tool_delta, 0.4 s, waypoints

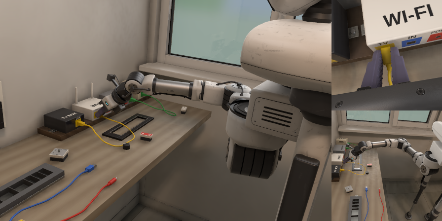R -225 467 1162, -62 71 33, 47 0 89, 14. Base. Camera 519, 3 35 94, 100 -8 0

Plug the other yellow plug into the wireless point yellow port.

R499499499500500500516 B500500500
